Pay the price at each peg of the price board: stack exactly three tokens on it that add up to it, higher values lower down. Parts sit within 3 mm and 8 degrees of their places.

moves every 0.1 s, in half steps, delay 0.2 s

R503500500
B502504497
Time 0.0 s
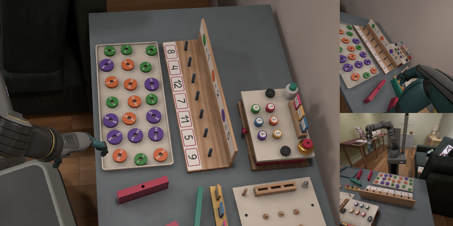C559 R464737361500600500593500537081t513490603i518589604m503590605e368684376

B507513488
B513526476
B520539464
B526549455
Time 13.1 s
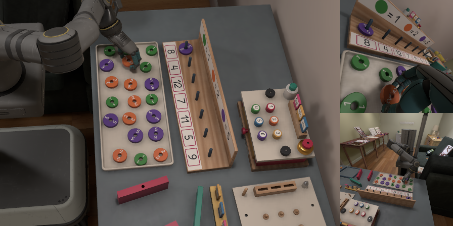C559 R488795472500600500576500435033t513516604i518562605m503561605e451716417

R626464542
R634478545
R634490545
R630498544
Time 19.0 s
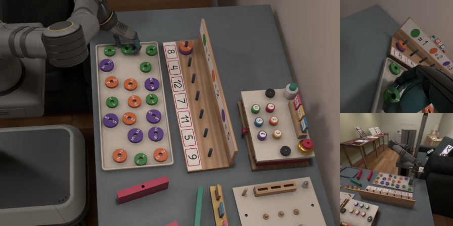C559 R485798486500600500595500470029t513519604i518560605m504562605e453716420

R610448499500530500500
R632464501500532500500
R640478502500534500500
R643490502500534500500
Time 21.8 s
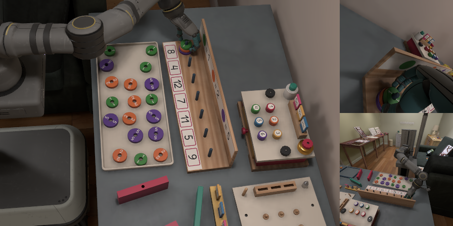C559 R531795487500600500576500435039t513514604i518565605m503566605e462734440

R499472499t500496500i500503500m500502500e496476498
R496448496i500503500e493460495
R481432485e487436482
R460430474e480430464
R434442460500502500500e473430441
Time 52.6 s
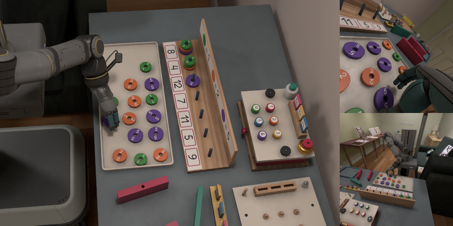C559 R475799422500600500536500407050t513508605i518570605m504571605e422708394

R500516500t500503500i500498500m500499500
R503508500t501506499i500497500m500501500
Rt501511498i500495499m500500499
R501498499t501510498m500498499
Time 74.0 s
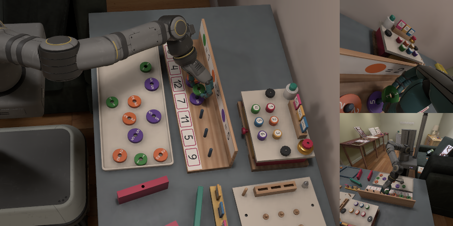C559 R537787440500600500576500435029t513519604i517561605m503560605e452721414

R500540500
R500538500
R500532500t500505499i500496499
R500522500t500499500i500499500m500499500
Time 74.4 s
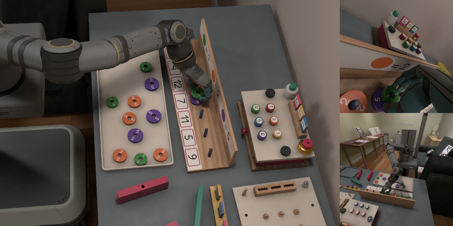C559 R537793440500600500576500435029t513519604i517561605m503560605e453724414

R500512500i500501500m500501500
Rt500499500i500502500m500502500
Rt500498500i500503500m500503500
Rt500497500i500503500m500504500
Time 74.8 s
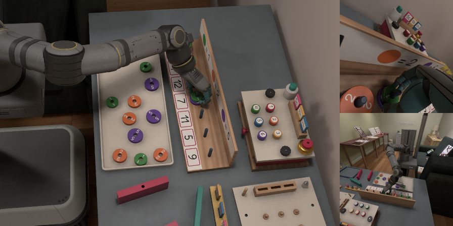C559 R537797440500600500576500435032t512517604i517562605m503561605e453725414

Rt500496500i500503500m500505500
Rm500505500
Rm500504500
R501496499m500501500
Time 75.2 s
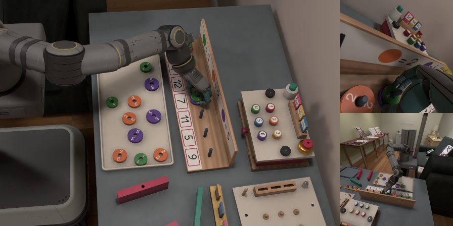C559 R537797441500600500576500435039t512514604i518566605m503565605e453726414

R500480500500498500500t500499500
R499460501i500501500
R491444511500496500500
R479438522500496500500
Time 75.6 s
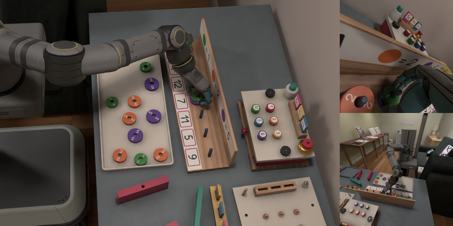C559 R537796441500600500576500435042t512512604i518566605m503567605e453724414

R457446539500494500500
R438460551500494500500
R420480563500492500500
R405500571501492501500
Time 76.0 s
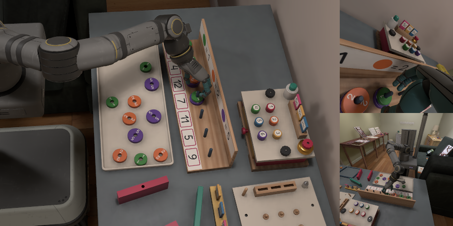C559 R532786446501600500578500437042t512512604i518567605m503567605e450718413

R398518575500490503500
R393532576500490503500
R396542574499490501500
R402548568500490500500
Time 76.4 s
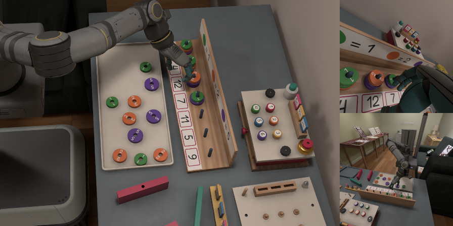C559 R516788457500600500581500441042t512512604i518567605m503567605e447714413

R417546557
R434542547501494501500
R459528529
hold
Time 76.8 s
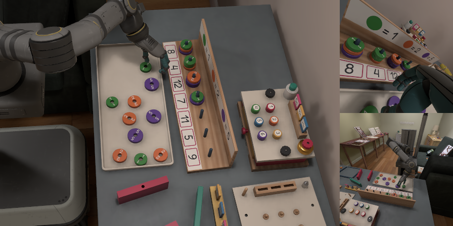C559 R503794467501600500583499445042t512512604i518567605m503567605e449714415

hold
R499500501
hold
hold
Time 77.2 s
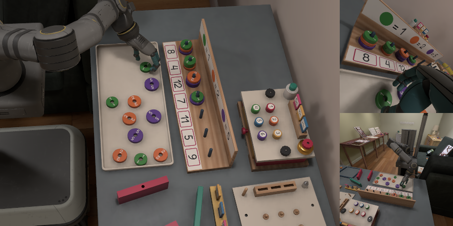C559 R499797470500600500584500446042t512512604i518567605m503567605e450715416

hold
R501516499
R501530499t501503500i500498500m500498500
R501534499t501508500i500492500m500492500
R500528497t500511500i500488500m500489500
Rt500502500i500499500m500500501
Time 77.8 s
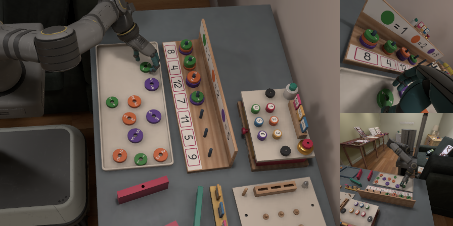C559 R499800470500600500584500446040t512513604i518566605m503566605e451717417

Rt500506499i500498499m500502500
R501504499t501510498i500497499m501500499
R501496499i500495499m501498499
R503474500t501509498i500493499m500495499
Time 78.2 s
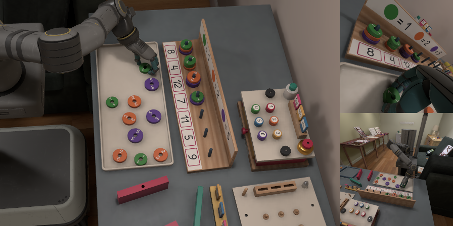C559 R499802469500600500584500446031t513518604i518561605m503563605e452718417

R507448496
R525430483500502500500t501509498
R547424465500504500500
R573434446500508500500
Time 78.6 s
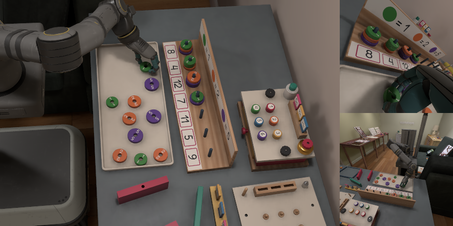C559 R500798469500600500584500446029t513519604i518560605m503561605e450715416

R592446432500510500500
R605464419500512500500
R613478413500512500500
R613492410500512500500
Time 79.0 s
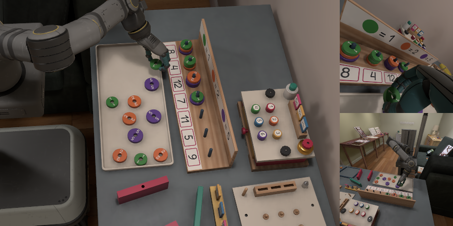C559 R511788461500600500582500442029t513519604i518560605m503561605e447713413

R610502413499510499500
R595506423499510499500
R578510437
R550508460
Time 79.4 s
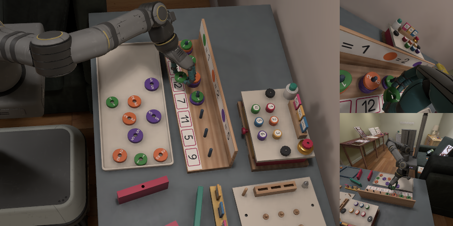C559 R529786447499600500578501437029t513519604i518560605m503561605e450718413

R525506480500502497500
hold
R501500499
hold
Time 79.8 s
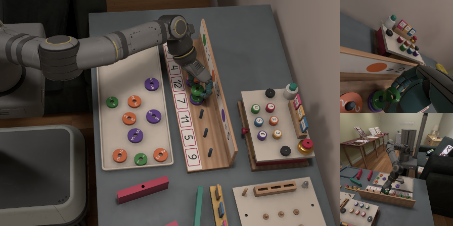C559 R537787440500600500576500435029t513519604i518560605m503561605e452721414

hold
R500504503
R501508507
R501516507
R501520504
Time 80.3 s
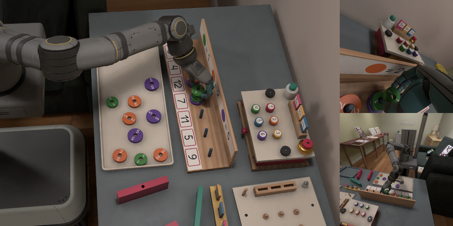C559 R537788440500600500576500435029t513519604i518560605m503561605e452721414

R501528501
R500532500t501507499i499496499m500497499
R500528500t500502500i500499500m500499500
R500520500t500499500i500501500m500501500
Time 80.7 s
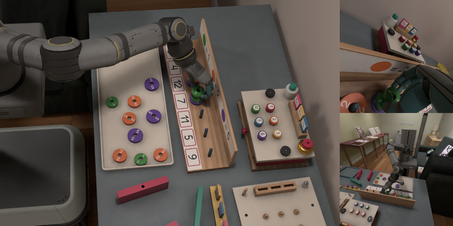C559 R538792441500600500576500435029t513519604i518560605m503561605e453723415

R500512500t500499500i500501500m500502500
Rt500498500i500502500m500502500
Rt500498500i500502500m500503500
Rt500496500i500504500m500504500
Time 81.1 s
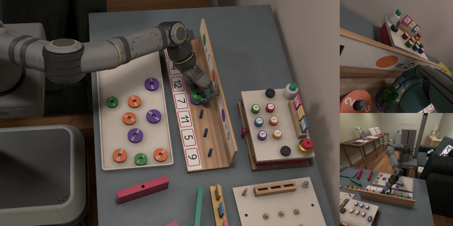C559 R538795441500600500576500435033t513517604i518562605m503563605e453724415

Rt500496500m500503500
Rt500496500i500503500
hold
R500484500500502500500t500495500i500505500m501504500
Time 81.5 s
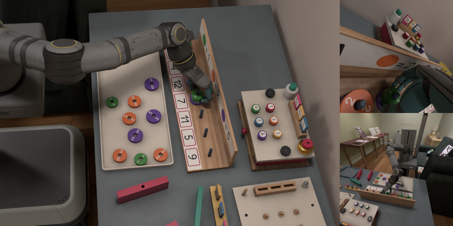C559 R538795441500600500576500435041t513513604i518566605m503567605e453724415

R499460499500504500500t500495500
R491440502500506500500
R477430508500510500500
R457438515500516500500
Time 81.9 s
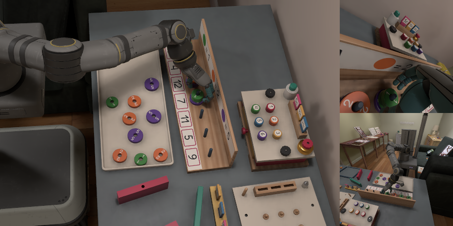C559 R537790441500600500575500434049t513508604i518570605m504570605e453722415

R437456523500522500500
R418484529500526503500
R402514536500528503500
R394542538500530503500
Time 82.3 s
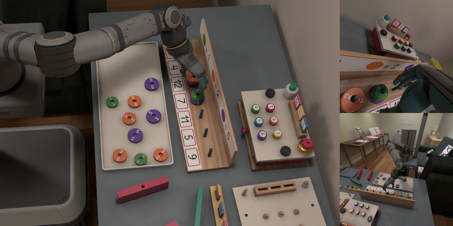C559 R529782444501600500568500426050t513508604i518571605m504571605e449716414

R389562539500530500500
R398570537500526500500
R414568530500522500500
R438552521
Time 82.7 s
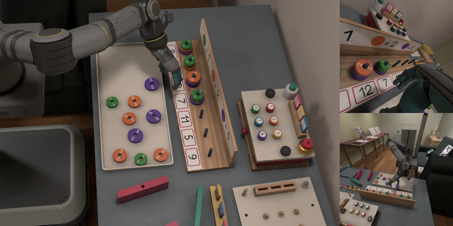C559 R512790451501600500555500416050t513508604i518571605m504571605e449715414

R467530511500510503500
R487512504
hold
R500500500500500500500
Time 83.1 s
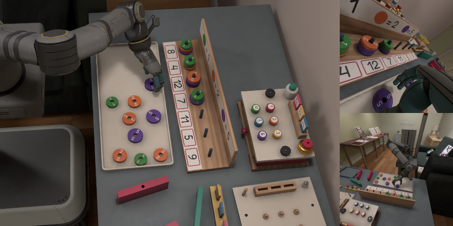C559 R504797453500600500549500413050t513508604i518571605m504571605e450717415

R500500500
hold
R500502500
R500514500
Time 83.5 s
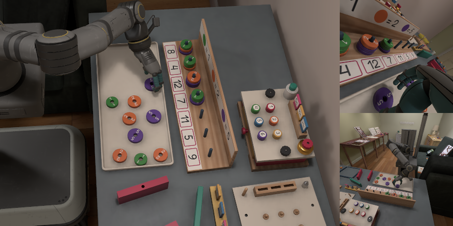C559 R504797454500600500549500413050t513508604i518571605m504571605e451717415

R499528501t500504500i500497500m500497500
R499532501t500510500i500491500m500492500
R500528500t500502500i500497500m500497500
R500516500t500506500i500497500
